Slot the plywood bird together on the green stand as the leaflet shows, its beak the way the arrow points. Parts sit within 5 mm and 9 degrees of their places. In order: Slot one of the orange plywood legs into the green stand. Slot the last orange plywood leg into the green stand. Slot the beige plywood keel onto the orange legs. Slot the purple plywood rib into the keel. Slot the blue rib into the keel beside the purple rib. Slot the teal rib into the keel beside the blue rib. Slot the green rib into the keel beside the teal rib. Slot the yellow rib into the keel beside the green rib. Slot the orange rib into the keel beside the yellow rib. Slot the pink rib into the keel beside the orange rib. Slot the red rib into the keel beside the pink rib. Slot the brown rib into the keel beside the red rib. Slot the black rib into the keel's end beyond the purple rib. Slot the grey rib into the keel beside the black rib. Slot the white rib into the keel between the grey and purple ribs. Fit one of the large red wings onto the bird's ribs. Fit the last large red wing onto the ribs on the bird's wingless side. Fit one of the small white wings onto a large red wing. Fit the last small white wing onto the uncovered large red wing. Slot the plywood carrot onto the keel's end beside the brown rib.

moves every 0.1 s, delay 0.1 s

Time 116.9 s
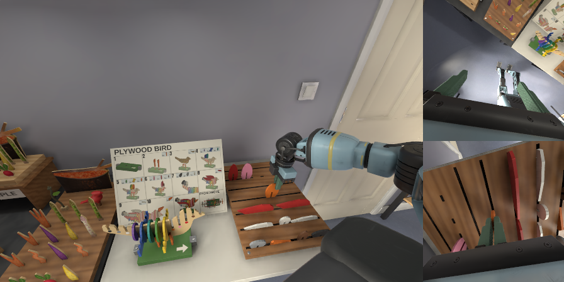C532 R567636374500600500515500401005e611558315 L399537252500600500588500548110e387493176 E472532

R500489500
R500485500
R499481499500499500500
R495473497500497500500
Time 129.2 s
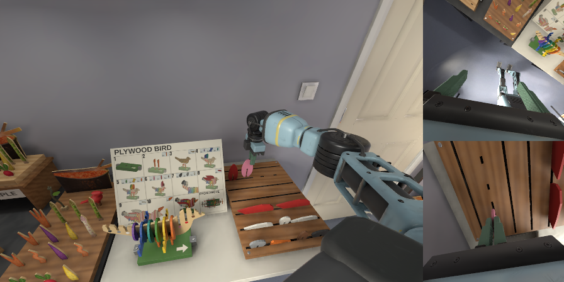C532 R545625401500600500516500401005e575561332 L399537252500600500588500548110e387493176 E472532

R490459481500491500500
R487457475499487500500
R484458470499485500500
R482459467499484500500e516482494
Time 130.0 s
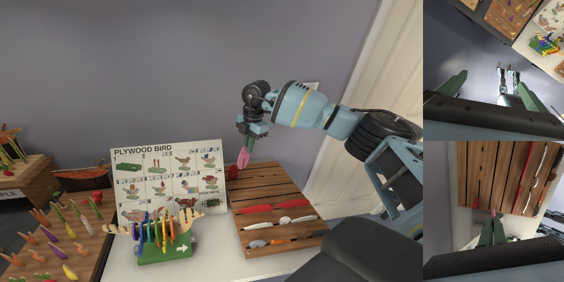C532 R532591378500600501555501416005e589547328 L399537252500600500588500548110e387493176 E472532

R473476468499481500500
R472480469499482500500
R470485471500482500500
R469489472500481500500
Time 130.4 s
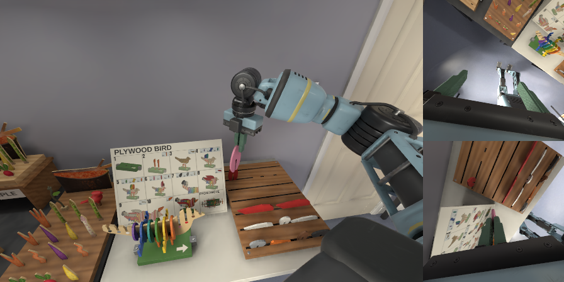C532 R520581364500600500576500435005e587544329 L399537252500600500588500548110e387493176 E472532

R467492473500481500500e480493506
R466495474500482500500e478493506
R464498475499482500500
R464500476499481500500
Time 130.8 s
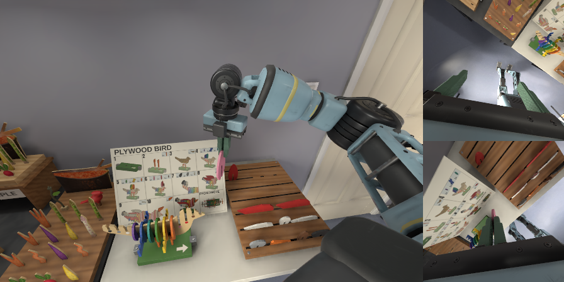C532 R506578352500600501591500459005e579541331 L399537252500600500588501548110e387493176 E472532

R464500476500481500500
R464500476500482501500
R464501475500482501500
R465502476500482500500
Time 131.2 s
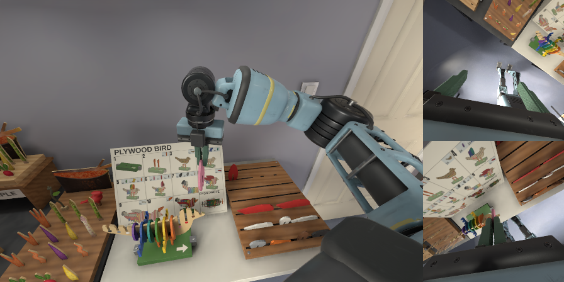C532 R490578341500600500599500486005e566541334 L399537252500600500588501548110e387493176 E472532

R467504478500483500500
R470506480500485500500
R477509484500488501500
R484511489500492501500e487501499
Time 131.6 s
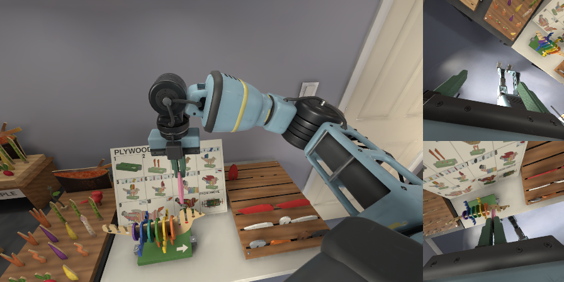C532 R476580332500600500599500510005e553541334 L399537252500600500588501548110e388493176 E472532

R492512495500496500500
R498510498
R500509500
R500505501
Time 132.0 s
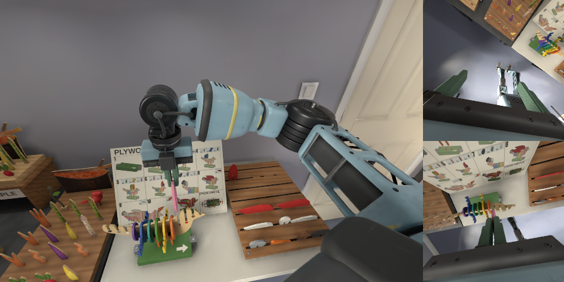C532 R473585330500600501599500516005e549542334 L399537252500600500588500548110e387493176 E472532

R500503500
hold
hold
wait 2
R501505501
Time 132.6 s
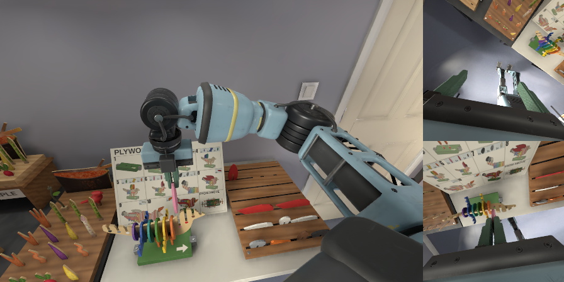C532 R473586330500600501599500516005e549543334 L399537252500600500588500548110e387493176 E472532

R501511501500501500500
R500515501
R500517500
R500518500
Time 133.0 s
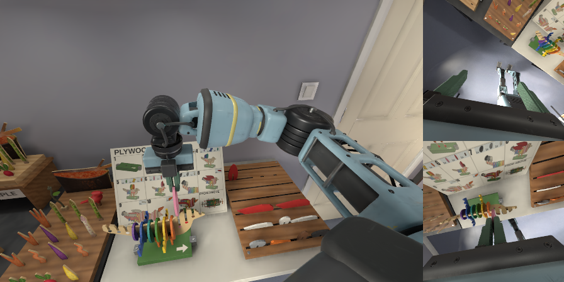C532 R473591330500600500599500515005e549545334 L399537252500600500588500548110e387493176 E472532

R500518500
R500518500
R500517500
R500516499
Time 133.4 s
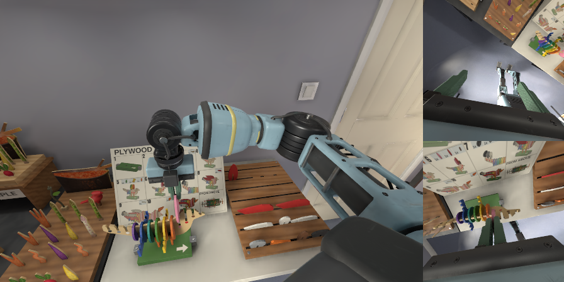C532 R473599330500600501599500515005e550549334 L399537252500600500588500548110e387493176 E472532

R500514499
R500511500
R500510500
R500512500
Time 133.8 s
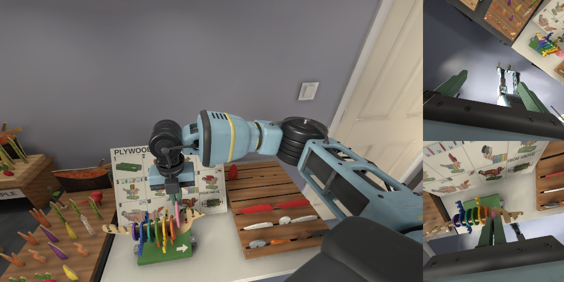C532 R473604330500600501599500515005e550552334 L399537252500600500588500548110e387493176 E472532

R500515500
R500517500
R500517500
R500516500
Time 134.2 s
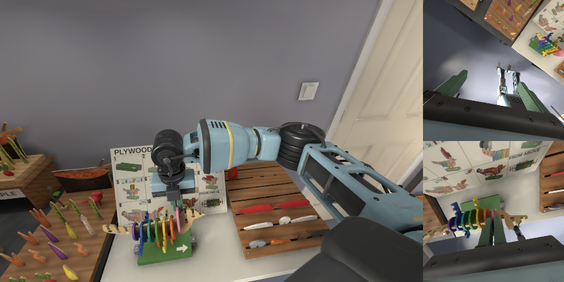C532 R473611330500600500599500515005e550556334 L399537252500600500588500548110e387493176 E472532

R500515500500499500500
R500512500
R500508500
hold
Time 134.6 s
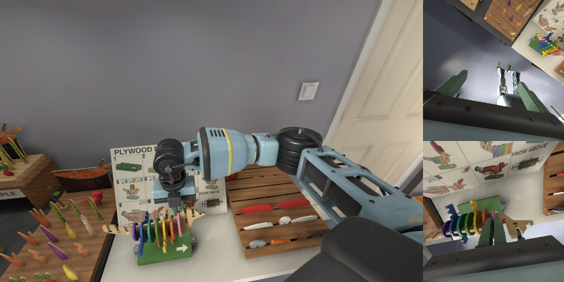C532 R473617330500600500599500516005e550559334 L399537252500600500588500548110e387493176 E472532

R500502500
hold
hold
hold
R500499500500500500510
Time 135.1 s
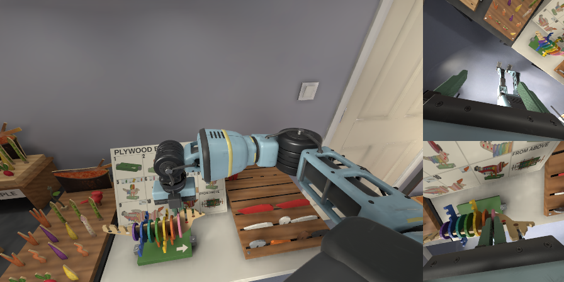C532 R473618330500600500599500516005e550559334 L399537252500600500588500548110e387493176 E472532

R500499500500500500505
hold
hold
R500495500
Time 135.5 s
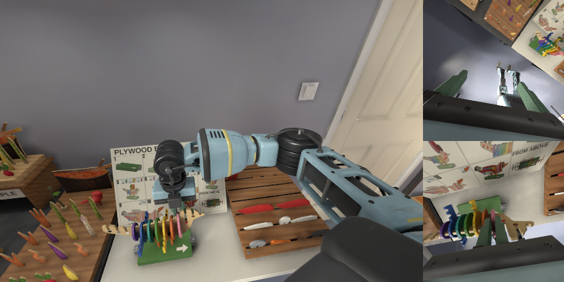C532 R473618330500600501599500516010e550559334 L399537252500600500588500548110e387493176 E472532

R500486500
R500479500
R500476500
R505478503500503500500
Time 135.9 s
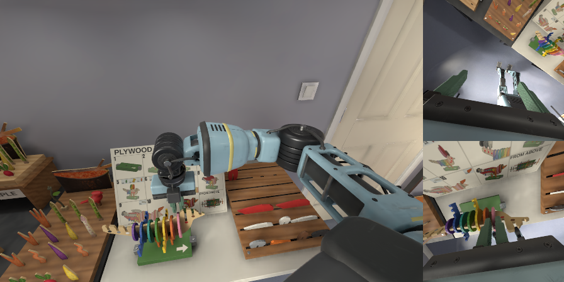C532 R473611330500600501599500516010e550557334 L399537252500600500588500548110e387493176 E472532

R514481510499508500500
R523486516497513500500
R528491521496516500500
R530496523496518500518
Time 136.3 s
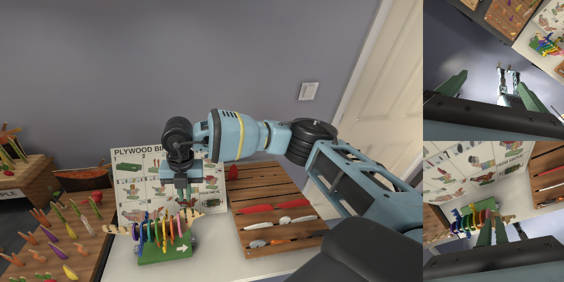C532 R480604335499600498600501501010e556553335 L399537252500600500588500548110e387493176 E472532

R530499523497518500500
R530499522497518500500e528497497
R530500522496518500500
R530500522496518501500
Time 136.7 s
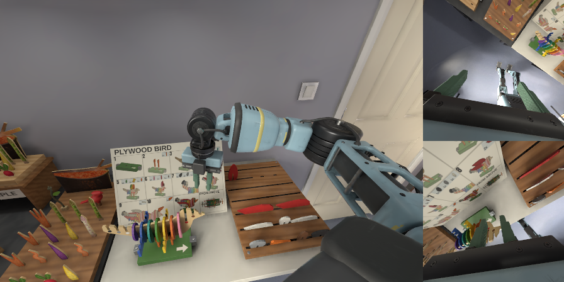C532 R493603345498600493597500474028e568553334 L399537252500600500588500548110e387493176 E472532

R529501522497518501500
R529501523497518501500
R528502524497518502500
R526503525497518502500
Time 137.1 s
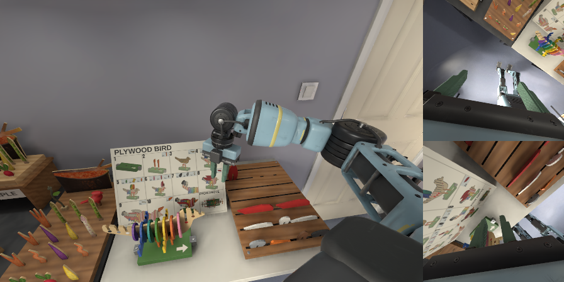C532 R506603355494599489586500449028e579553332 L399537252500600500588500548110e387493176 E472532

R525503527497518502500
R524505528498518502500
R522507528498518502500
R520508530498518503500
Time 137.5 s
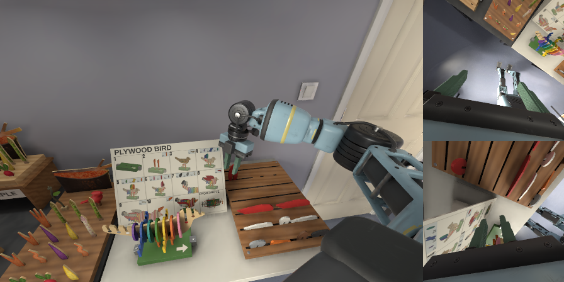C532 R517605367487598487569500427028e586555329 L399537252500600500588500548110e387493176 E472532

R519509532498518503500
R518512534498518503500
R516513535499517503500
R515514535499517503500
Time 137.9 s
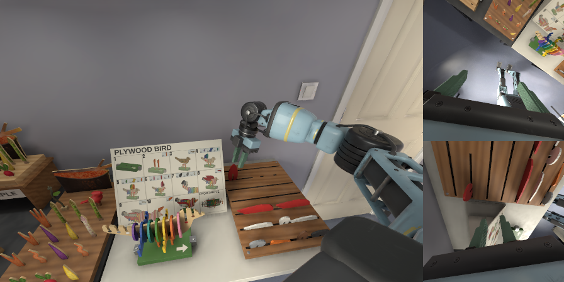C532 R525610381479597489547500412028e587557329 L399537252500600500588500548110e387493176 E472532

R513516534499517503500
R511517532499516503500
R509517528500514502500
R506517520500510501500
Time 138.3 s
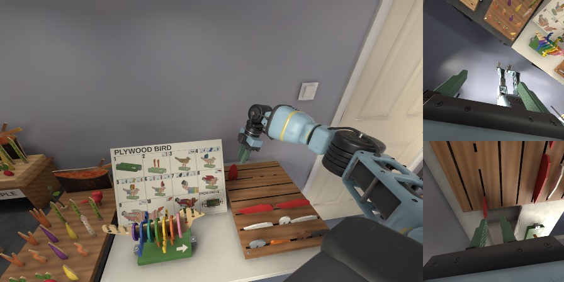C532 R530616395472596493524499403028e581560331 L399537252500600500588500548110e387493176 E472532

R501515511500506501500
R498511505501503501500
R498507502
R499504500
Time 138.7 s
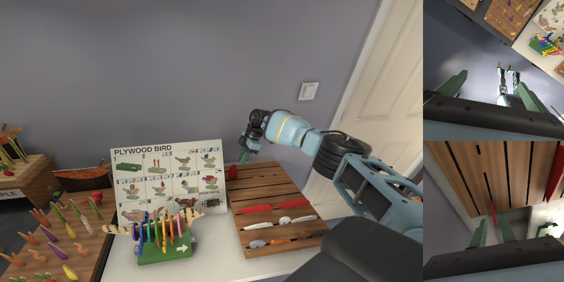C532 R531622400470595495515500401028e576562332 L399537252500600500588500548110e387493176 E472532

R500502500
R500501500
hold
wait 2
R497506500
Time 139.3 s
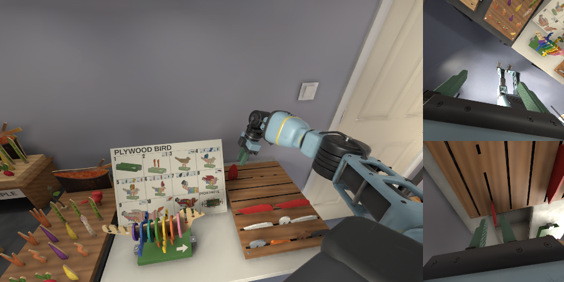C532 R531623400471595495516500401028e576563332 L399537252500600500588500548110e387493176 E472532

R495513499500500499500
R494516499
R495515499
R496513499
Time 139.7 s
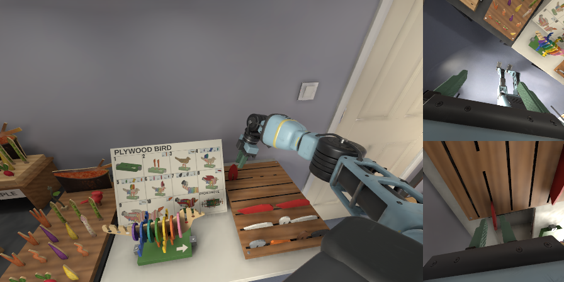C532 R529627400471596495515500401028e574565332 L399537252500600500588500548110e387493176 E472532

R498509500
R499505500
hold
R499501500
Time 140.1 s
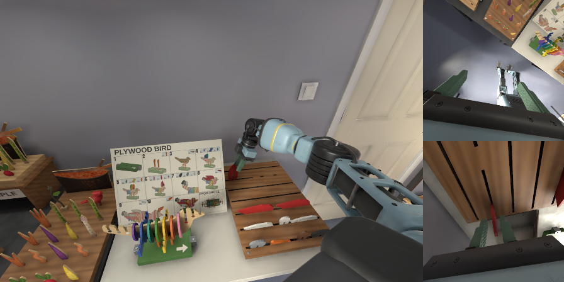C532 R528632400471596495516500401028e572567332 L399537252500600500588500548110e387493176 E472532

R499500500500500500472
hold
R500500500
hold
